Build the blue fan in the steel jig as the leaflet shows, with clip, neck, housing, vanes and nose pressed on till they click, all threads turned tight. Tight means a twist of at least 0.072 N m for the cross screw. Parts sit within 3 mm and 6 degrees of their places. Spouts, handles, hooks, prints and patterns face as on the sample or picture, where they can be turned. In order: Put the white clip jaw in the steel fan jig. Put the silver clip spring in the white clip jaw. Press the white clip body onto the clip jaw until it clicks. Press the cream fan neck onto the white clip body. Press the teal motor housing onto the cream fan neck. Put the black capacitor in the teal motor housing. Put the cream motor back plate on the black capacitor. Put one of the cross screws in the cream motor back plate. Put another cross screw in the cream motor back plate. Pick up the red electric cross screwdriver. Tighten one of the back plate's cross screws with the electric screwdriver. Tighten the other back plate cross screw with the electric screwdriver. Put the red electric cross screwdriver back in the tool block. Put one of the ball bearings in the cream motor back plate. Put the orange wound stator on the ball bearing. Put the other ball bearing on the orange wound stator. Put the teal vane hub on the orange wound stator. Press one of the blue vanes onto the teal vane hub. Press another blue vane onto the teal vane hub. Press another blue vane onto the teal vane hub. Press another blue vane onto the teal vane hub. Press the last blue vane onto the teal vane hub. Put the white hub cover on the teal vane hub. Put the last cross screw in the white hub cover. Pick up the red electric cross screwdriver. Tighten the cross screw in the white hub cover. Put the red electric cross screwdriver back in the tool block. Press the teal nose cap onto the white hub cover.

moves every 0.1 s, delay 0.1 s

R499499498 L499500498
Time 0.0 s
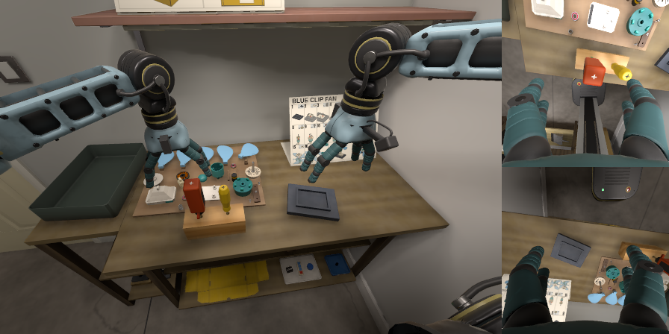C542 R545574331500600500404500473112t519434631i519566631m481566631r481434631e597510275 L456583336500600500596500527112t519566631i519434631m481434631r481566631e409538276 E484542

B502502502
B508508506
B516516513
L496501501 B524524520
B531531526
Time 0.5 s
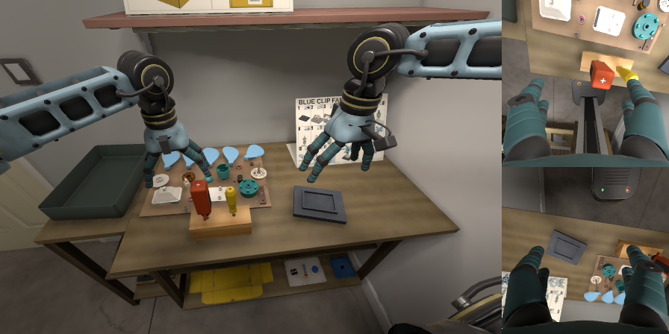C542 R544574331499600500404499473112t519434631i519566631m481566631r481434631e597510275 L454583336499600500596501527112t519566631i519434631m481434631r481566631e409538277 E484542

R496500501 B537537530
B542541534
B545545537
B547547539
B547548539
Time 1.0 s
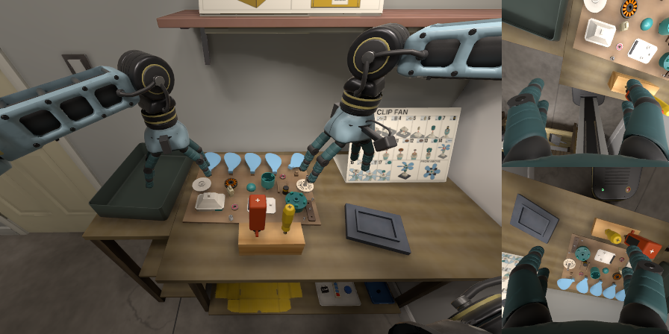C542 R544574331500600499404500473112t519434631i519566631m481566631r481434631e600510272 L455583336500600500596500527112t519566631i519434631m481434631r481566631e412538275 E484542

B546548539
B544546537
B541541534
B536536530
B531530525
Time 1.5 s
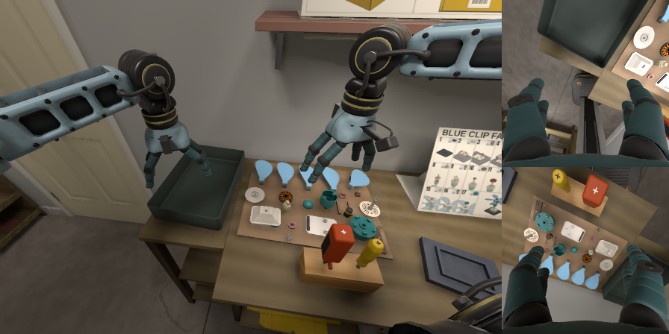C543 R545574330500600499404500473112t519434631i519566631m481566631r481434631e601510272 L456583336500600500596500527112t519566631i519434631m481434631r481566631e413538275 E484542

B524523519
B516515513
B507508506
L503498497
hold
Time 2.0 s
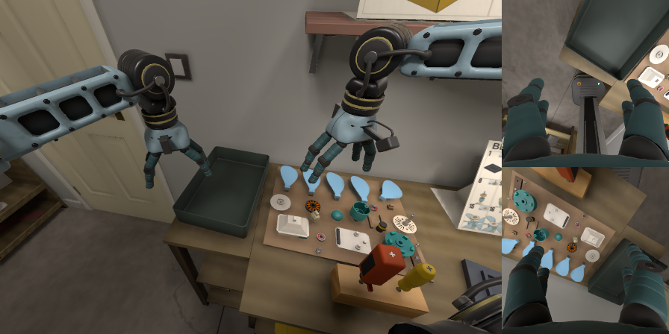C543 R545574330500600499404500473112t519434631i519566631m481566631r481434631e599510274 L456583335500600500596500527112t519566631i519434631m481434631r481566631e410538275 E484542

hold
hold
hold
hold
hold
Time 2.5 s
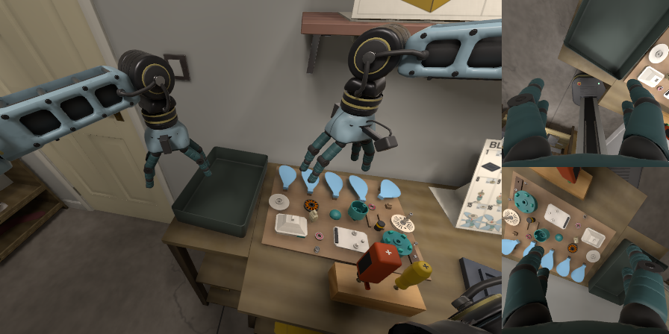C542 R545574331500600499404500473112t519434631i519566631m481566631r481434631e597510275 L456583336500600500596500527112t519566631i519434631m481434631r481566631e409538276 E484542

hold
hold
hold
hold
E496500
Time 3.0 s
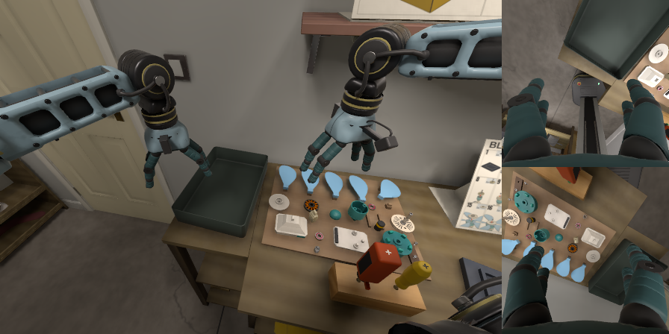C542 R545574331500600500404500473112t519434631i519566631m481566631r481434631e597510275 L456583336500600500596500527112t519566631i519434631m481434631r481566631e409538276 E484542

E477502
E447504
E413506
E386508
E374509
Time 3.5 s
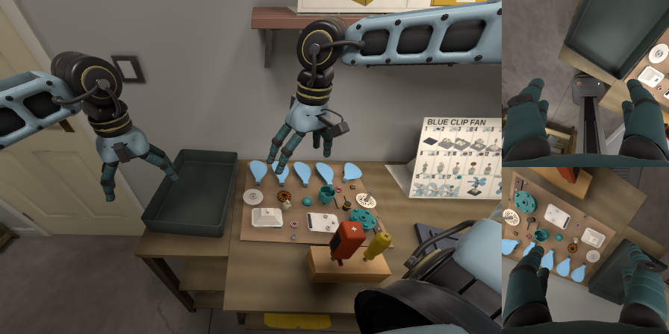C543 R520573339500600500413500451112t519434631i519566631m481566631r481434631e584510297 L432582323500600500587500549112t519566631i519434631m481434631r481566631e400537254 E471543

E379509
E400507
E435504
hold
hold
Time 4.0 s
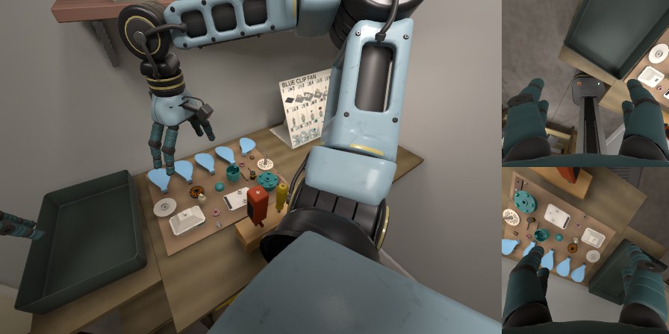C546 R460573335500600500450500413112t519434631i519566631m481566631r481434631e537509332 L393582276500600500550500587112t519566631i519434631m481434631r481566631e402537201 E440545

hold
hold
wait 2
R502505499
R503513501
R505525503
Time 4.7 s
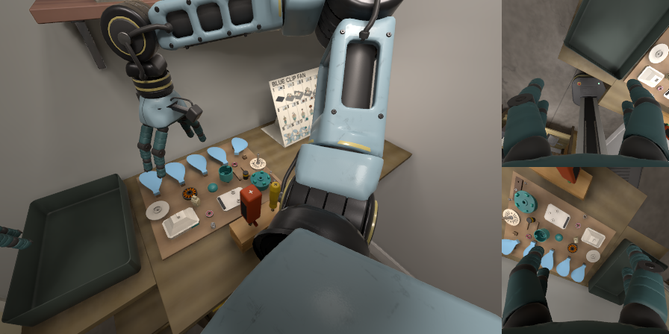C546 R458573334500600500453500412112t519434631i519566631m481566631r481434631e534509333 L392582273500600500547500588112t519566631i519434631m481434631r481566631e403537198 E438545

R507536504
R509548505
R510557506
R510557506
R509552505
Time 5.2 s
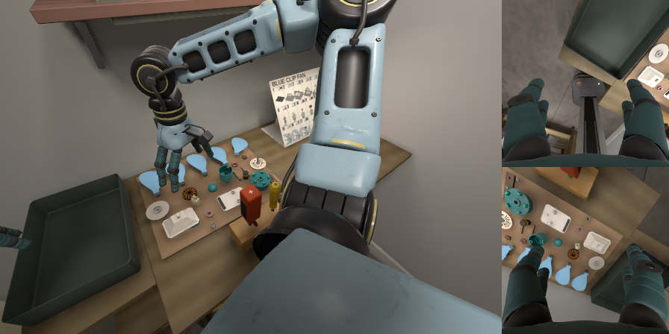C546 R460590337500600499453500412112t519434631i519566631m481566631r481434631e534514337 L392582273500600500547500588112t519566631i519434631m481434631r481566631e403537198 E438545

R507540504
R505528502e495510508
R503515501
hold
hold
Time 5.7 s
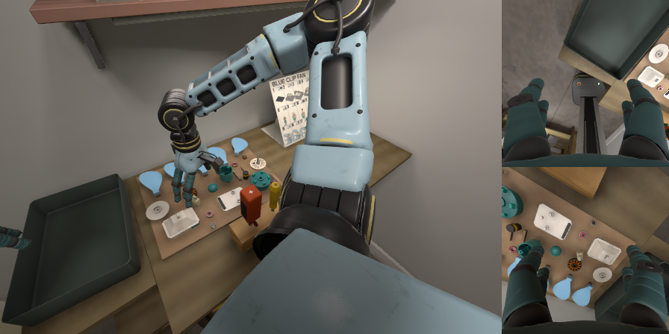C546 R463607339500600499453500412112t519434631i519566631m481566631r481434631e532519341 L392582273500600500547500588112t519566631i519434631m481434631r481566631e403537198 E438545

hold
hold
hold
R501498498
R501498497
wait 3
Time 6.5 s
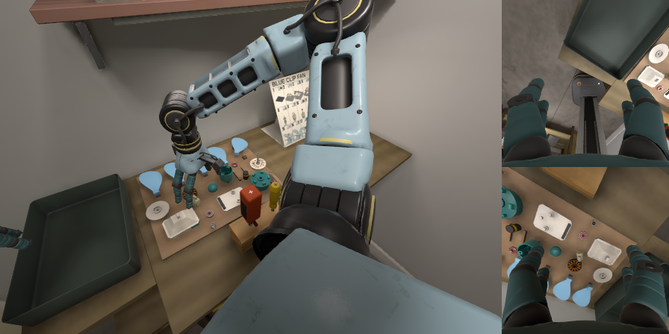C546 R463607338500600500453500412112t519434631i519566631m481566631r481434631e532519341 L392582273500600500547500588112t519566631i519434631m481434631r481566631e403537198 E438545

hold
R500499496499500501500
R497500490495500504500e501501500
R492500481489500508500e505503501
R486499472483500513500e507504501
R479494464478501519500e511507502
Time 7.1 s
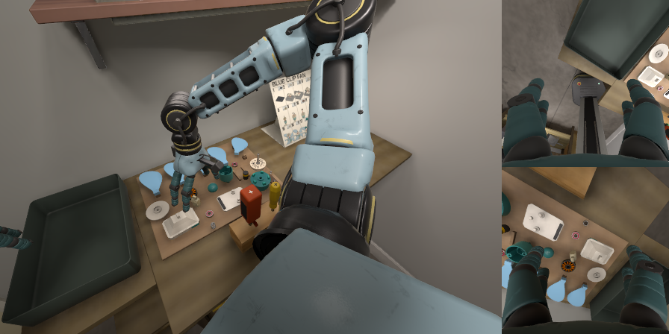C546 R461607334495600492453490412112t519434631i519566631m481566631r481434631e533519341 L392582273500600500547500588112t519566631i519434631m481434631r481566631e403537198 E438545

R471488459474503525500e514509502
R462479459472507531500e517513503
R455469465472513536500e520516504
R450460479474520540500e522519504
R451456498477528540500e522522504
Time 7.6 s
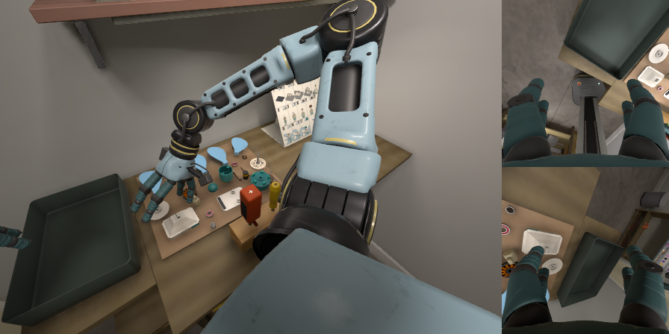C546 R445599318454579459460441430112t519434631i519566631m481566631r481434631e539522341 L392582273500600500547500588112t519566631i519434631m481434631r481566631e403537198 E438545

R456460521481537536500e521524504
R468473541485545527500
R485494555489550515500e519531505
R505520558492552500500e516532505
R530544559496550482500e514524503
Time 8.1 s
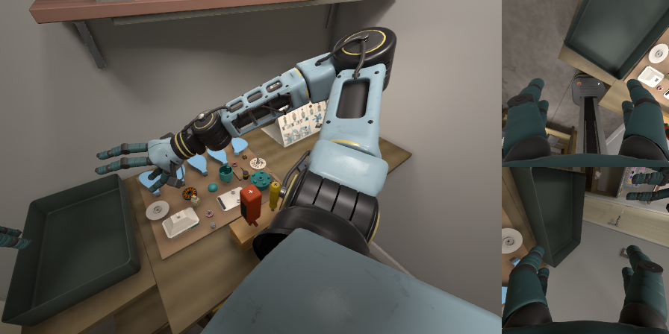C546 R429587332410541489464412471112t519434631i519566631m481566631r481434631e548532343 L392582273500600500547500588112t519566631i519434631m481434631r481566631e403537198 E438545

R560558563502548464500e511509498
R588558562506542450500e511496493
R599549549505530444500e512502494
R580536526501512450500e509524501
R549527503494493458500e502543510
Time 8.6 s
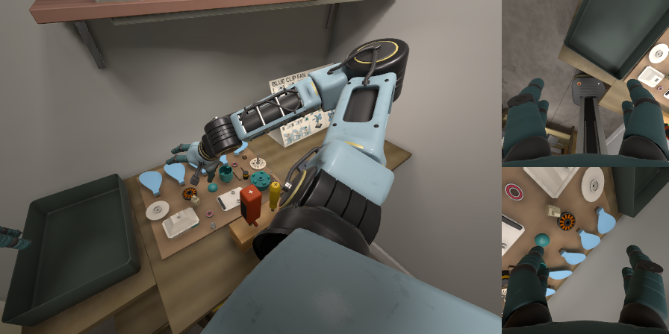C546 R459609359454580538414449505112t519434631i519566631m481566631r481434631e554535341 L392582273500600500547500588112t519566631i519434631m481434631r481566631e403537198 E438545

R523522485489480466500e491551515
R508516475487472472500e483547516
R501510469486469476500
R499503469487468480500
R499499472488470484500
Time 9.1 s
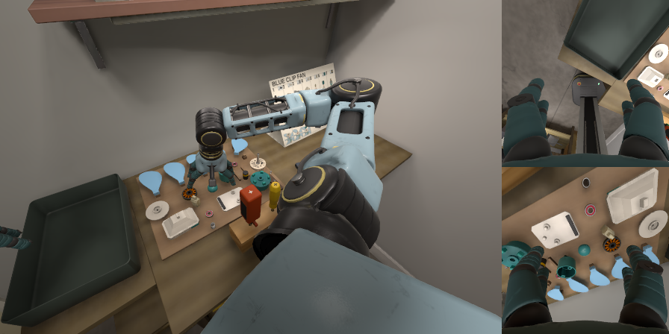C546 R468618351487598515403491478112t519434631i519566631m481566631r481434631e552552345 L392582273500600500547500588112t519566631i519434631m481434631r481566631e403537198 E438545

R499497477490475488500e480515508 Le501500501
R499497483492481492500
R499497489495488495500
R500498494
hold
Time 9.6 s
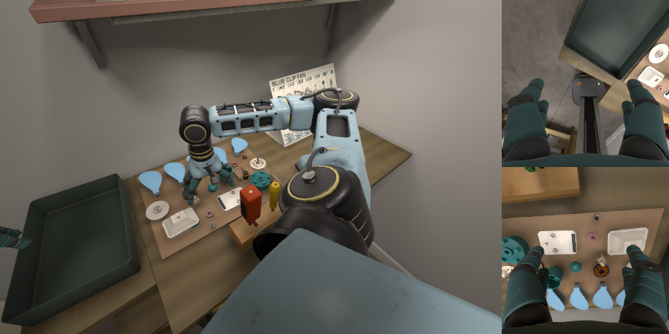C546 R468617343500600500414500449112t519434631i519566631m481566631r481434631e545558348 L392582273500600500547500588112t519566631i519434631m481434631r481566631e403536198 E438545

hold
hold
R506504504t500512500i500488500m500488500r500512500
R513509509
R523520518t500511500i500489500m500489500r500511500
R531529524t500510499i500490499m500490499r500510499
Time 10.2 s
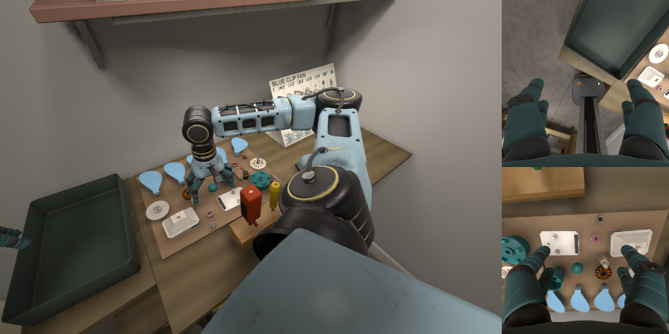C546 R470619345500600500414500449096t519445631i519556632m481556632r481444632e546558348 L392582273500600500547500588112t519566631i519434631m481434631r481566631e403536198 E438545

R536536529t500511500i500489500m500489500r500511500
R535537529t500511500i500489500m500489500r500511500
R528533522t500512500i500489500m500489500r500512500
R518526514t500512500i500489500m500489500r500511500
R510515506t500512500i500489500m500489500r500511500
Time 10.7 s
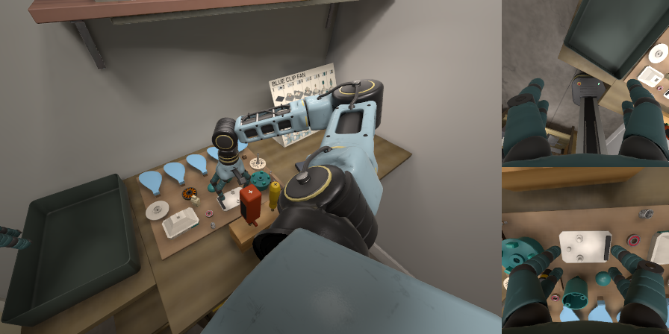C546 R483634356500600499414500449066t519460631i519542631m481542631r481458631e554553344 L392581273500600500547500588112t519566631i519434631m481434631r481566631e402537198 E438545

Rt500512500i500488500m500488500r500512500
R501501499t500512500i500488500m500488500r500512500
Rt500512500i500488500m500488500r500512500
Rt500511500i500487500m500487500r500513500
Rt500506500i500489500m500489500r500511500
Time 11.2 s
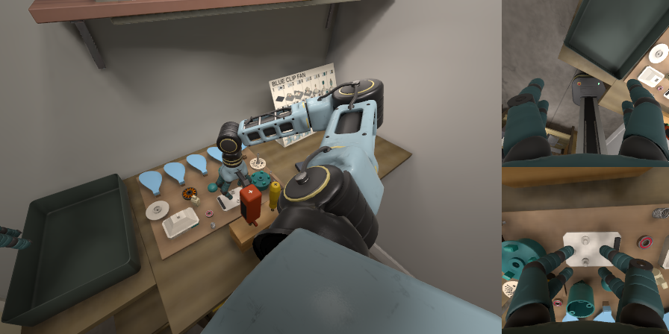C546 R485637358500600500414500449031t519478631i519526632m481526632r481474632e554552344 L392582273500600500547500588112t519566631i519434631m481434631r481566631e403537198 E438545

Rt500504500i500494500m500494500r500506500
R501500499t500503499i500496499m500496499r500504499
R501505499t500501500
R501511498i500498500m500498500r500502500
R500513498i500499500m500499500r500501500
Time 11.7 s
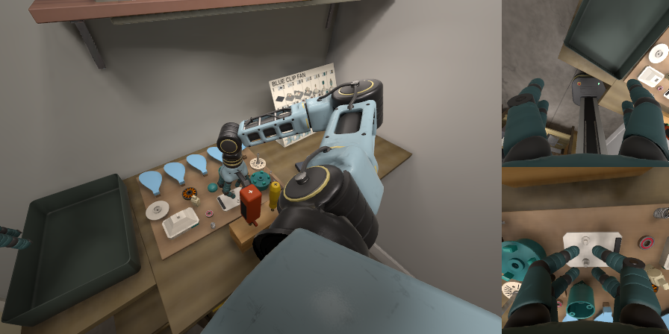C546 R485638358500600500414500449017t519484631i519517631m481517631r481483631e554553344 L392581273500600500547500588112t519566631i519434631m481434631r481566631e403536198 E438545

R500513499
R500511499
R501509499
R500505498
hold
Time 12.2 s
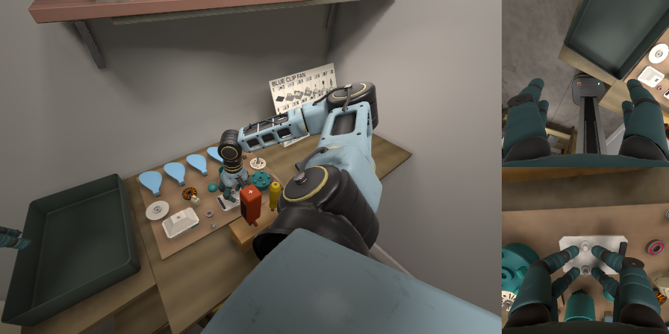C546 R485644357500600500414500449017t519484631i519516631m481516631r481484631e553555345 L392582273500600500547500588112t519566631i519434631m481434631r481566631e403536198 E438545

hold
hold
Rt500506500i500495500m500495500r500505500
hold
Rt500506500i500495500m500495500r500505500
Rt500506500i500495500m500495500r500505500
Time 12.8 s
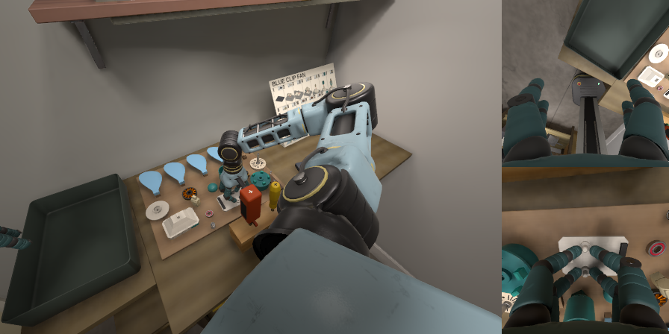C546 R485644357500600500414500449008t519488631i519513631m481513631r481487631e553555345 L392582273500600500547500588112t519566631i519434631m481434631r481566631e403537198 E438545

Rt500501500i500497500m500495500r500505500
Rt500502500i500499500m500499500r500501500
Rt500506497i500492497m500492497r500507497
Rt500507497i500490496m500492496r500508496
Rt500508497i500489496m500490496r500509496
hold
Rt500507497i500489495m500490496r500510496
Rt500508497i500488495m500489496r500511496
Rt500509496i500487494m500488495r500512495
Ri500486494m500487494r500513494
R501495499t500510495i500484493m500485493r500514493
R501486499t500511495i500483492m500484492r500515492
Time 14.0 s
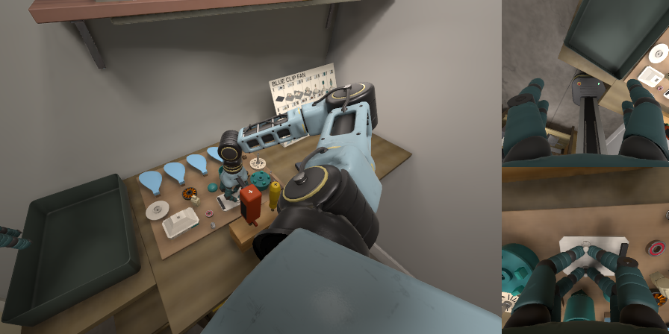C546 R485644357500600500414500449002t518492631i519510631m481509631r481491631e553555345 L392582273500600500547500588112t519566631i519434631m481434631r481566631e403537198 E438545

R505473501i500482491m500483491r500516492
R512461503500501500500t500512494i500481490m500482490r500517491
R525457508500502500500
R540463513500503500500
R552474518500504500500
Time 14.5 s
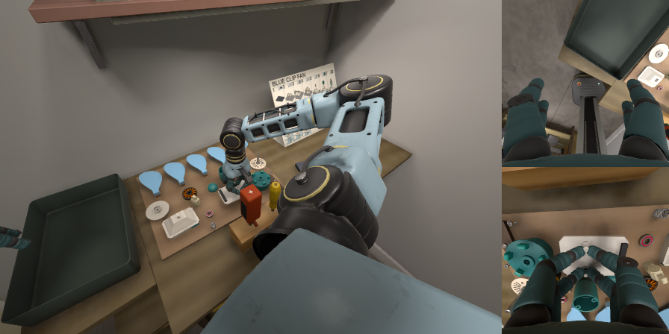C546 R489632359500600500414500450001t518493631i519510631m481509631r481492630e558549342 L392582273500600500547500588112t519566631i519434631m481434631r481566631e403536198 E438545

R559487521500505500500
R562496523500505499500
R563500524500504499500e519485476
R563501524500504499500
R563502523500504499500
